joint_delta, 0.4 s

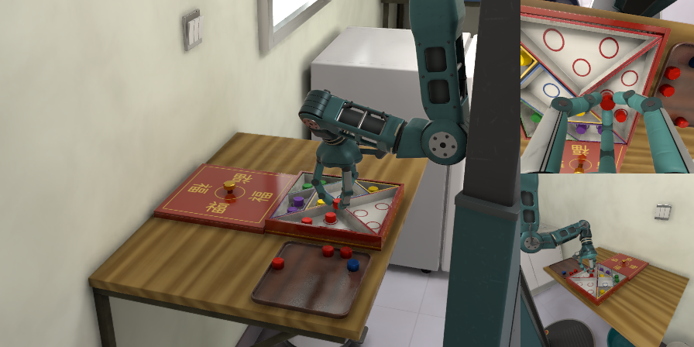R joints -12 -18 119 -40 -110 -84, 259 -29 69, 0 1 -100, 10 99 1, 20, tips 0 -18 152, 16 9 152, -16 9 152. Torso joints 804. Base. Camera -495 1176 820, 57 -70 -43, -79 -61 -4

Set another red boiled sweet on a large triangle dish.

R698501464501523527485t500506497i492496496m509496496 B500500500
